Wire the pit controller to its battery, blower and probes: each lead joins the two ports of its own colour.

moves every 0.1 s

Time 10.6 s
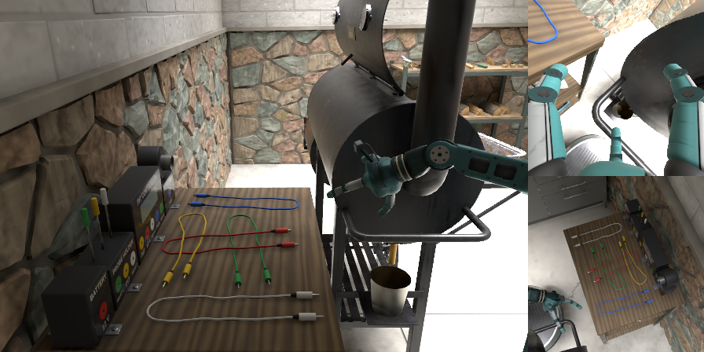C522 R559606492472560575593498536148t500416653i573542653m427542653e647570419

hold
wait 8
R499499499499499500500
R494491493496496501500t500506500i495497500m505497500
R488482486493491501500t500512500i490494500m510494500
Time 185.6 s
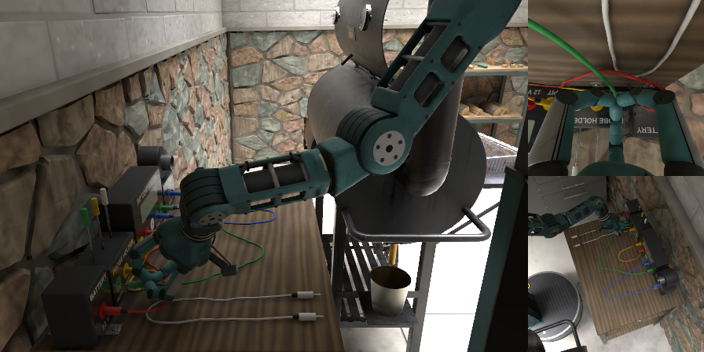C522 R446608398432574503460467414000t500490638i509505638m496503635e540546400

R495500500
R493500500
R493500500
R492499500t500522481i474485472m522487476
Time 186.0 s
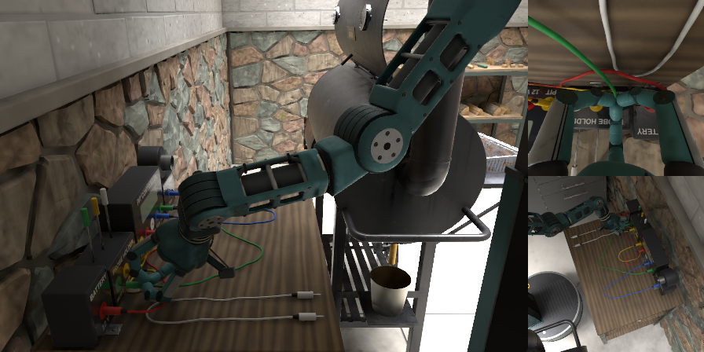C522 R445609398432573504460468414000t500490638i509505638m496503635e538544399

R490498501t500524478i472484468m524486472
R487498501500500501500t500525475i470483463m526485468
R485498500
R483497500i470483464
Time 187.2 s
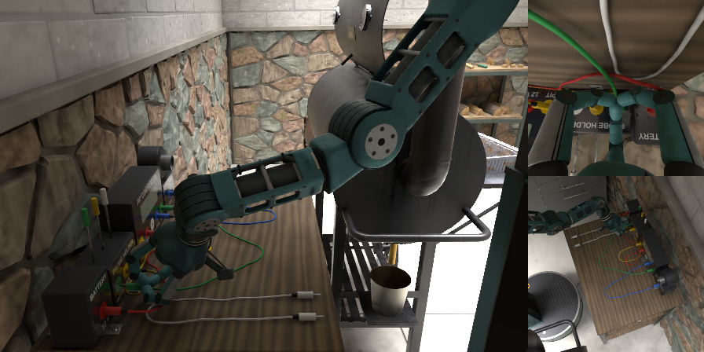C522 R445610398433574504459469414000t500490638i509505638m497502634e536543399

R497500500
R499500500
R501499500
hold
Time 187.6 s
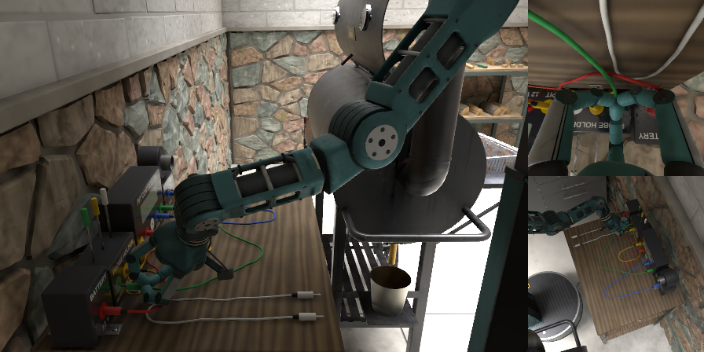C522 R445610398433574504459469414000t500490638i509505638m497502634e537543399

Rt500526476i470483464
Rt500523480i473484470m521488476
Rt500520483i476486475m518489481
hold
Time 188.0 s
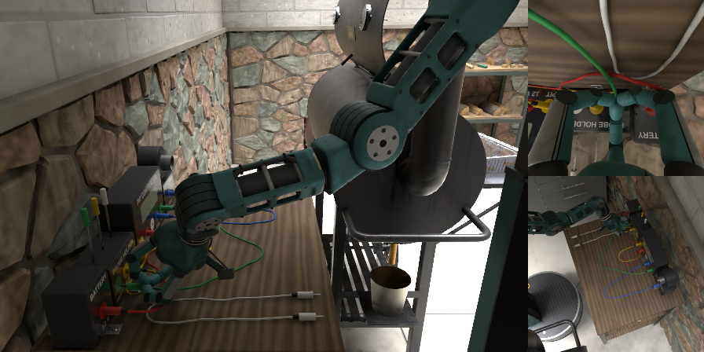C522 R445610398433574504459469414000t500490638i509505638m497502635e537543399

R501501501
R502500500500500499500
R501498500500500497500
R500496499500501496500
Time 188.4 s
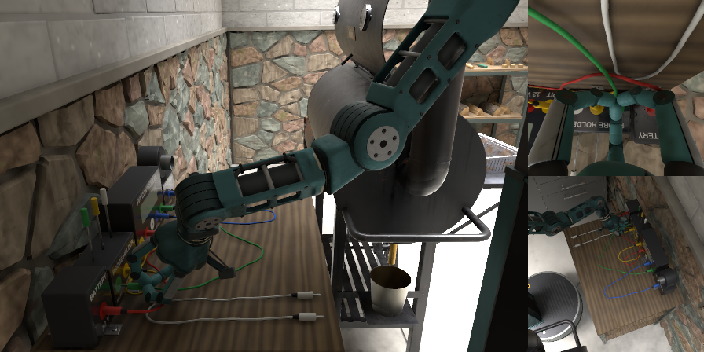C522 R445610398435576504459469414000t500490638i509505638m497502635e537543399

R500496499501501496500
R499497499501501496500
R498498499
R497499500
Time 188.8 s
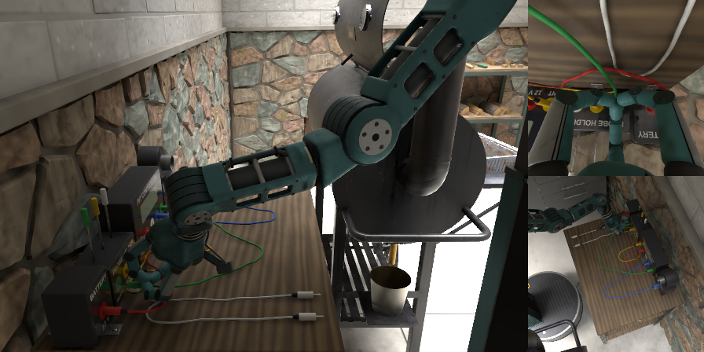C522 R445609398439579506456472414000t500490638i509505638m497502635e534540398

R497500500m519489480
R497500500
R496500500
R496500501
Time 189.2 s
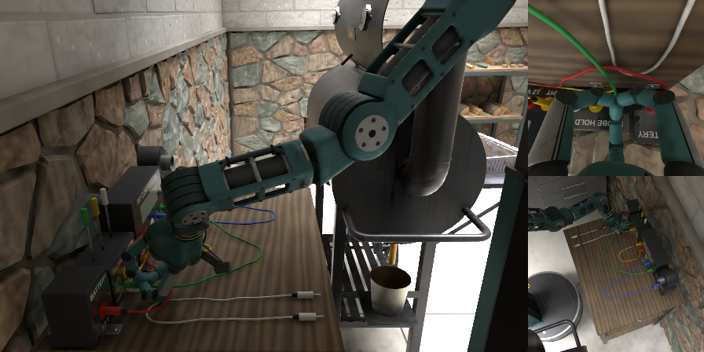C522 R444609397439579506456472414000t500490638i509505638m497502635e532539397

Rt500522481i474485472m520488477
Rt500524478i472484467m523487473
R497500500t500526475i470483463m524486469
Rm525486469
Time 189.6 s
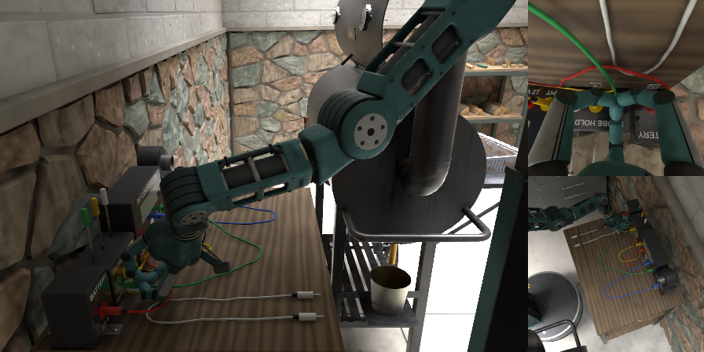C522 R444609398439579506456473414000t500490638i509505638m497502635e532539397

hold
R497499500
R495500500
R492500500
R490499501
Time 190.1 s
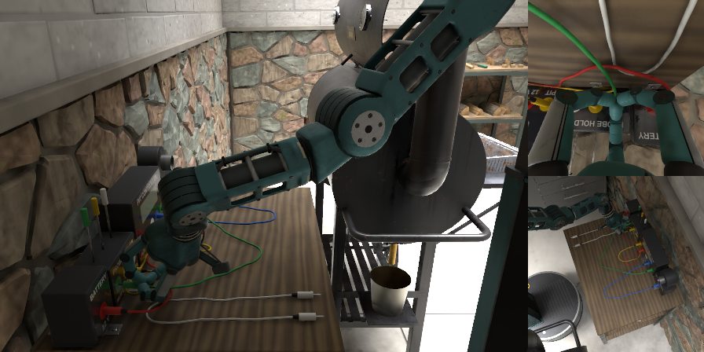C522 R443609398439579506456473414000t500490638i509505638m497502635e530537397

R490499501
R489498501
R487498500
R485498500
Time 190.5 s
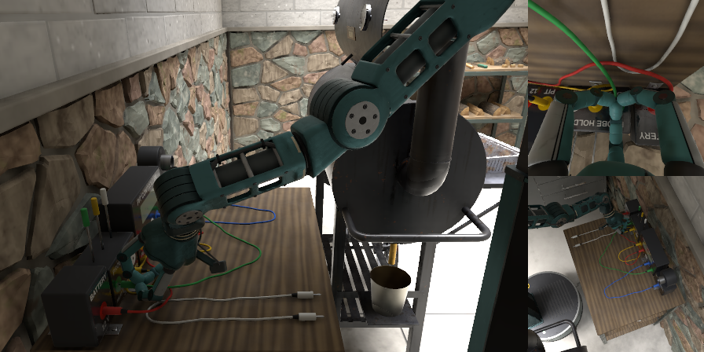C522 R442609398439579506456473414000t500490638i510506638m498501634e527534396

R483498500
R482497501m523487471
R481497501
R495504500500500499500
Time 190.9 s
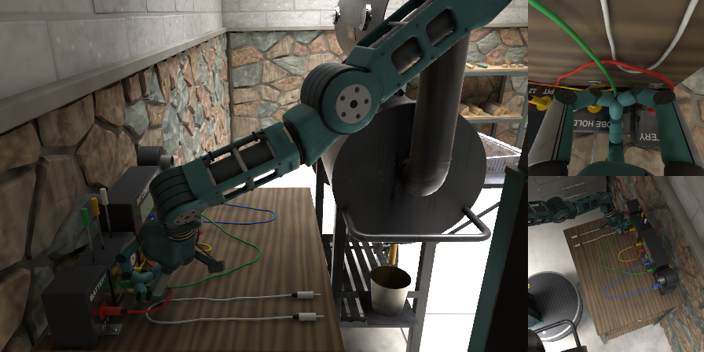C522 R442609398440580507456474414000t500489638i510506638m499500633e522528395

R495504500m522488473
hold
hold
hold
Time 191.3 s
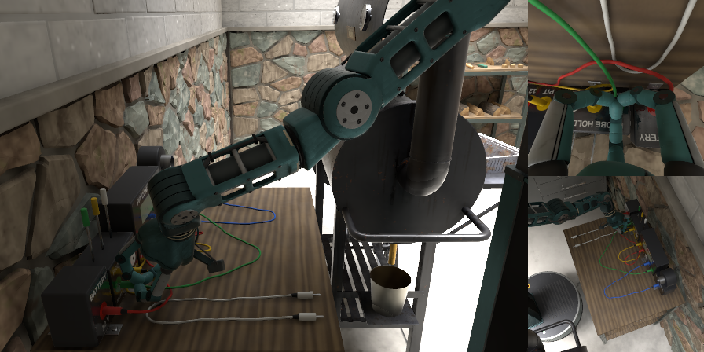C522 R442609398441581507455475414000t500489638i510506638m499500633e524531395

hold
R496504501
R498504501
hold
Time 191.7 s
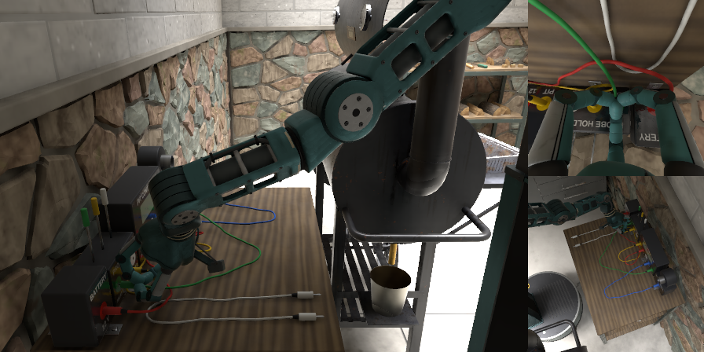C522 R442609398441580507455474414000t500489638i510506638m499500633e525532396

R498504500
R498504501
hold
R498504501499500500500
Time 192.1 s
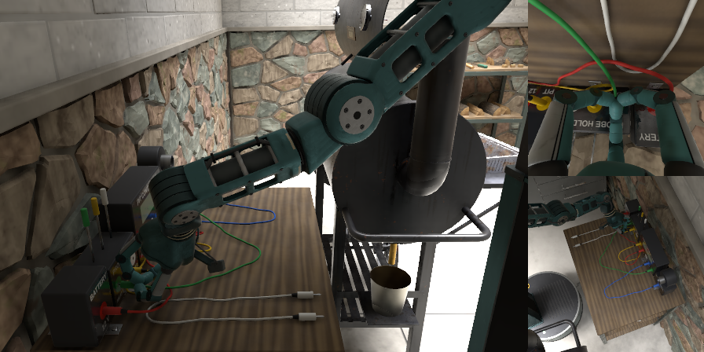C522 R442609398441580507456474414000t500489638i510506638m499500633e526533396

R499504502492500502500
R500503502486500503500
R500503502483500503500
R500503502482500502500m522487472
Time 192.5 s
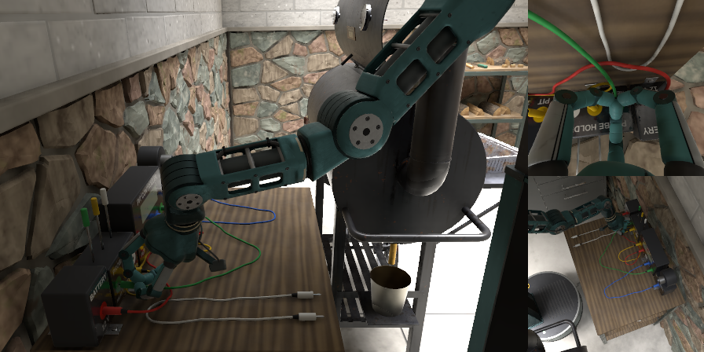C522 R442609398438578492457457421000t500489638i510506638m499500633e532540401

R500503502483500501500
R499503502485500500500
R497503501491500500500
R495502501
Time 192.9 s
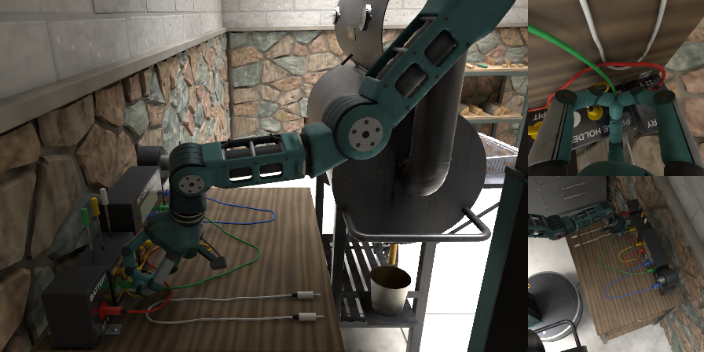C522 R442609398438576479457445428000t500489638i510506638m499500633e534542406

R492502500
R490501500499501501500
R488501500
R485501501499501501500
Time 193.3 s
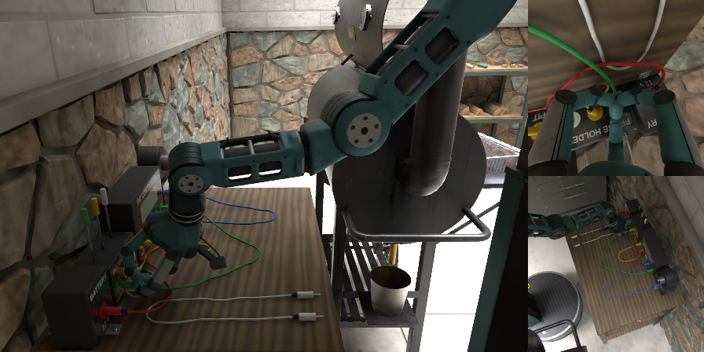C522 R442609397439576479457445429000t500489638i510506638m499500633e532541406

R483500501
R481500501
R478500501
R495503500500500501500
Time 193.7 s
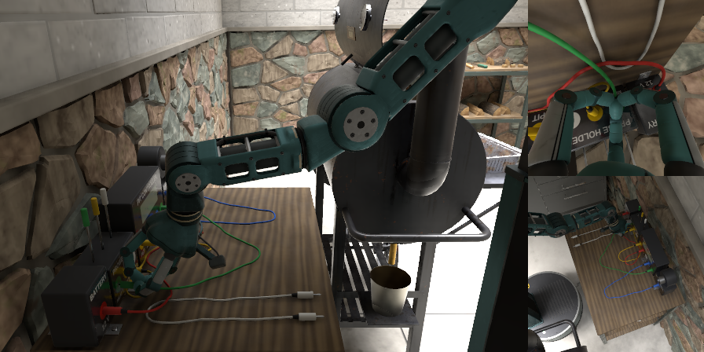C522 R442609398440577478456445429000t500489638i510506637m500500632e530539406

Rm521488473
hold
R495502500499501501500
hold
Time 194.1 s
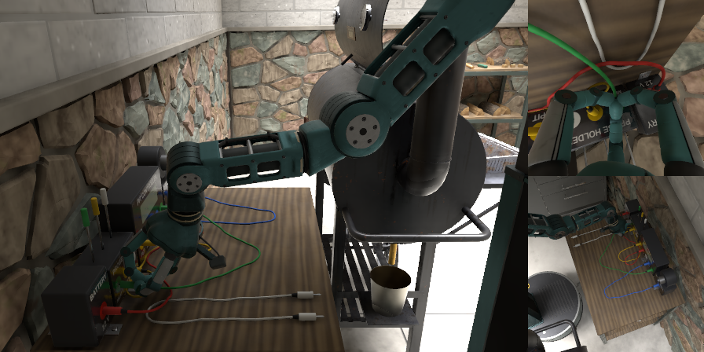C522 R442609397439576478456445429000t500489638i510506637m500500632e532541406

hold
R497502500500501502500
R499502500
hold
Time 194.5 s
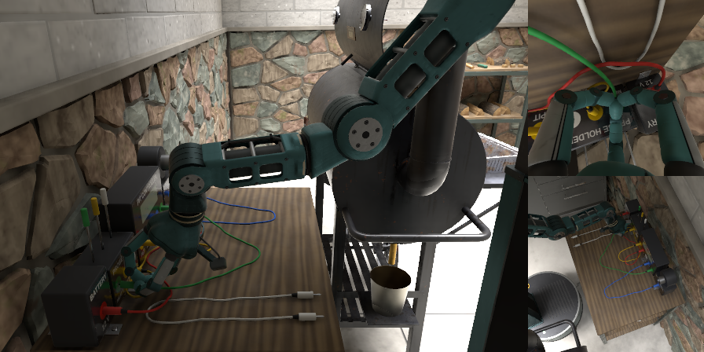C522 R442609397438575479457444429000t500489638i510506637m500500632e534542406

hold
R496500500499500500500
R493499500
R490499500
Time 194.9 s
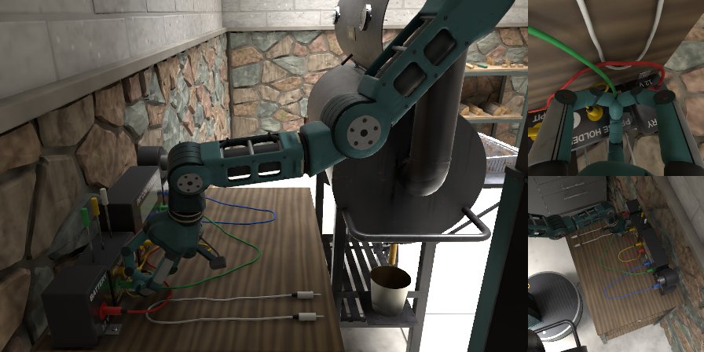C522 R442609397439576478456445429000t500489638i510506637m500500632e533542406

R486498500
R484497501
R483496501
R483497499
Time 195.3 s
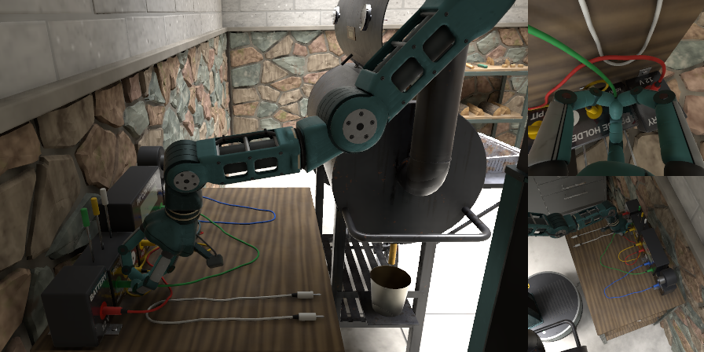C522 R441608398439576478456445429000t500489638i510506637m500500632e530539406

R487500498
R487501499
R487501500
R487501501
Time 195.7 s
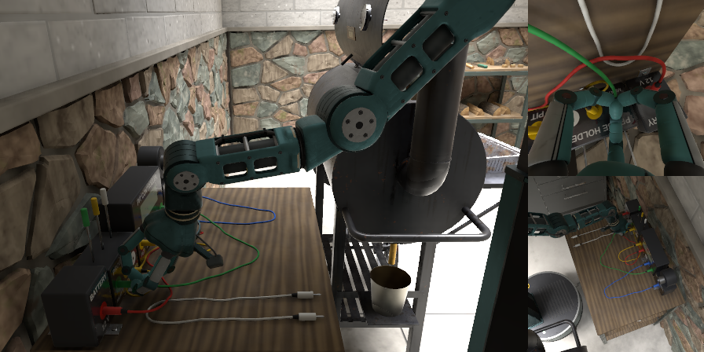C522 R441608398439576478456445429000t500489638i510506637m500500632e530539406

R486500502
R486499501
R487499500
R491500500
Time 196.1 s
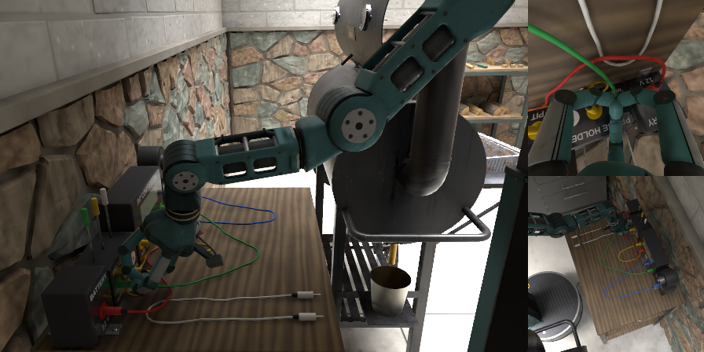C522 R441608398439576478456445429000t500489638i510506637m500500632e530539406

R496501500
R501502500
R504503500
R505503500
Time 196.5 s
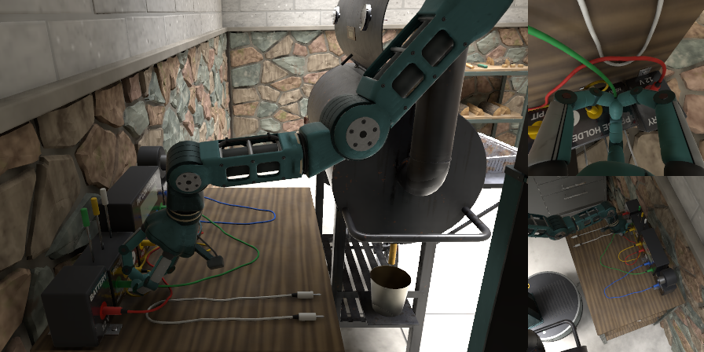C522 R441608398438575478457444430000t500489638i510506638m500500632e533542407

R504503499
hold
hold
R500500500500500500500
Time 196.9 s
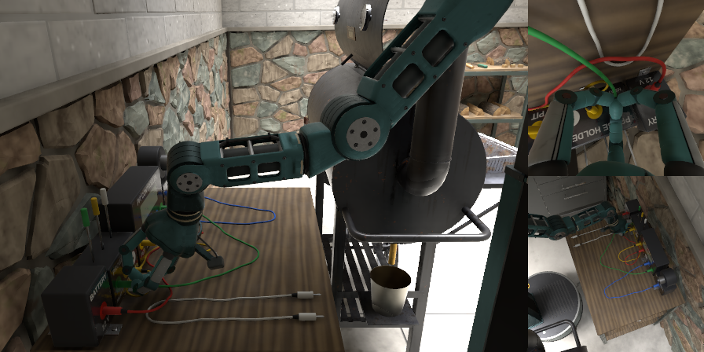C522 R441608398437575478457444430000t500489638i510506638m500500632e533542407

hold
hold
hold
Rt500526476
R503501499t500522480i474485471m516491480
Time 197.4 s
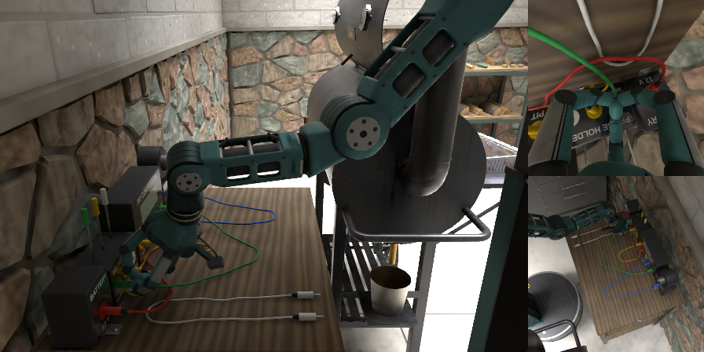C522 R441608397438575479457444430000t500489638i510506638m500500632e533542406

R505503499500499500500t500509491i487493488m502499495
R506503500t500497497i502501497m488507503
Rt500494499i505503499m486508504
Rt500493500
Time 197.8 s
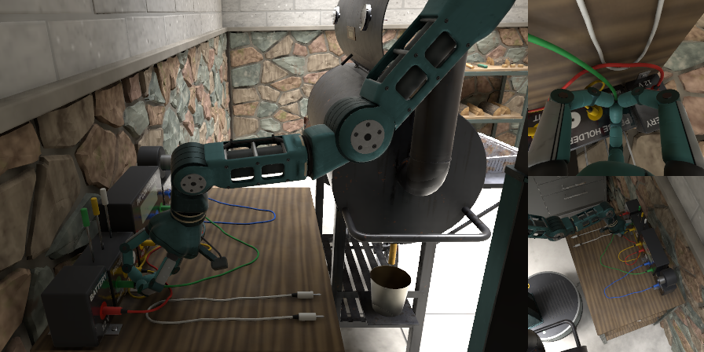C522 R442609397438575478457444429009t500486635i512507636m490506635e535543407

hold
Rt500496501
Rt500497501
hold
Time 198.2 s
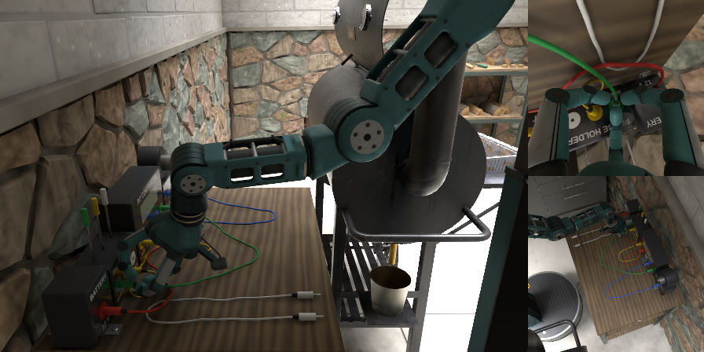C522 R442609397438575478457444429017t500482636i514508636m486508636e535543407

R501500500
R503497500501498498500t500499501
R507493501502494495500t500500501
R516489499503487490500
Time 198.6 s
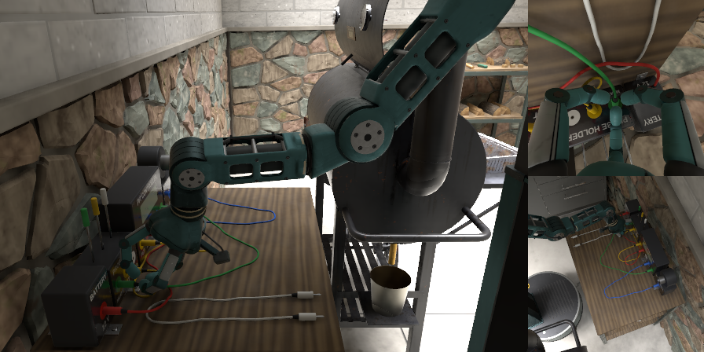C522 R445607397443578476459447426018t500481637i514508636m486508636e535543407

R525488497503480485500t500501500
R531489495503477483500
R532493494503476482500t500502499
R531497492503475482500
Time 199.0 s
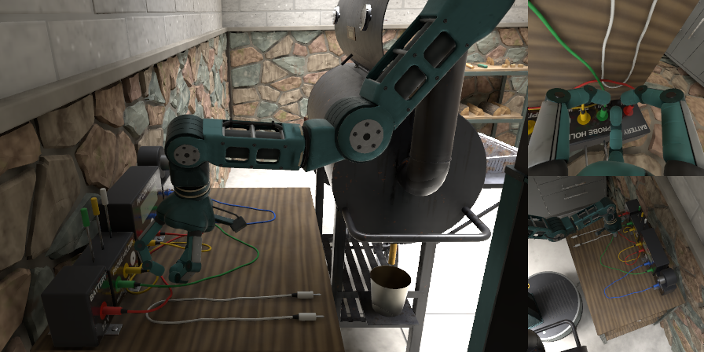C522 R458604395473590466474460412017t500483637i515508636m486508636e535543407

R530499491503475482500
R531500491504475482500
R532501491504475482500
R533502491504475483500
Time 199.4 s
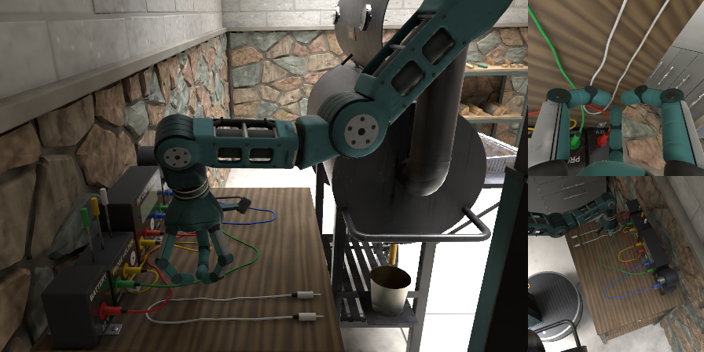C522 R472604391509594468498468405017t500483636i515508636m486508636e532541405

R534502492504476483500
R536502491504476483500
R538502491504476483500
R543502491505476483500
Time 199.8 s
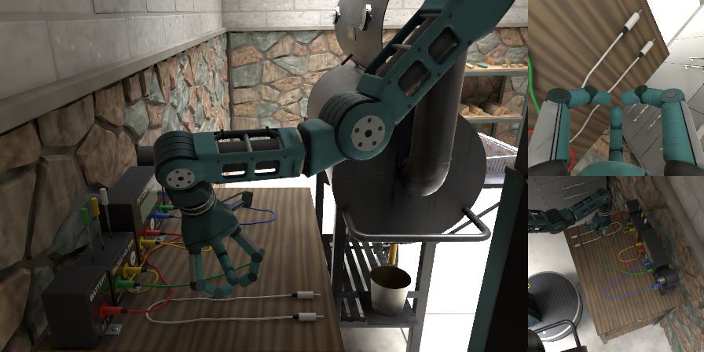C522 R489605388540590482524471407017t500483636i515508636m486508636e532540400

R546502491505476483500
R541503492504482486500
R532504495503489490500
R518503498502495494500
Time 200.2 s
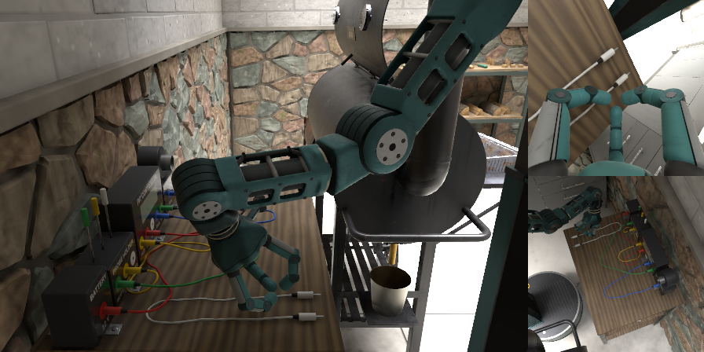C522 R505606386558581499540471413017t500483636i515508636m486508636e538544395

R507502500
hold
hold
hold
hold
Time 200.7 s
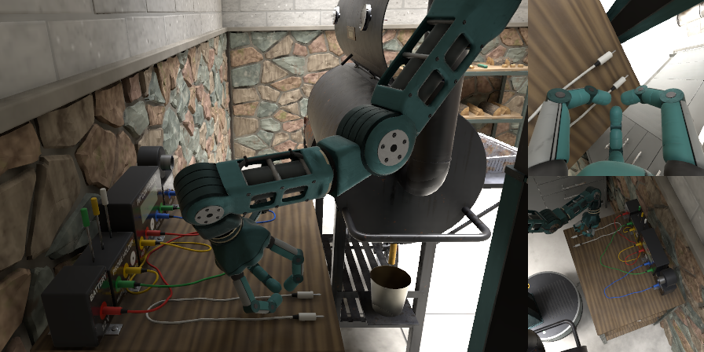C522 R505606386559581499540470413017t500483636i515508636m486508636e539544395

R506505499
R511511498
R515516498
R514517499
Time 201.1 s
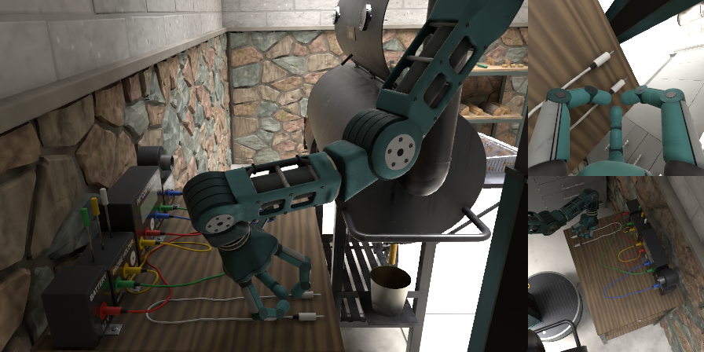C522 R509610386559581499540470413017t500483636i515508636m486508636e542546395

R511516500
R507514500
R503510500
R501507500
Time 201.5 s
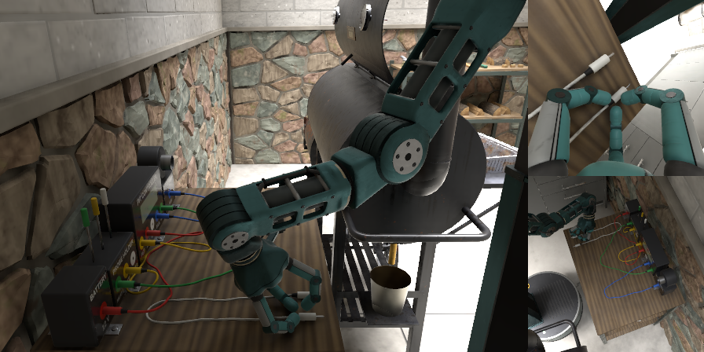C522 R512616386559581499540470413017t500483636i515508636m486508636e544547396

R499504499
hold
R500501500
Rm498501501
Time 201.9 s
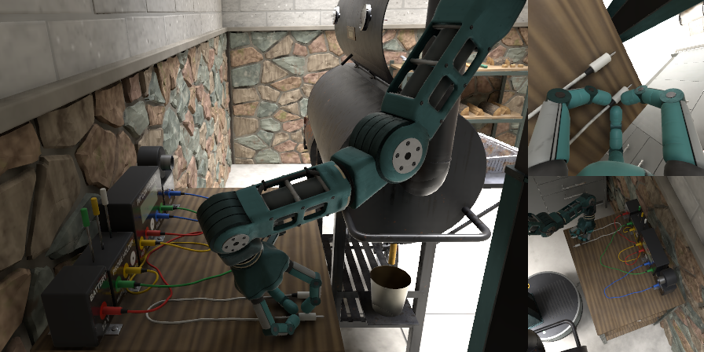C522 R512616385559581499540470413016t500483636i515508636m487508636e544547395

hold
Rt500502501i498499500m501499501
Rt500505501i496498500m503498501
Rt500505500
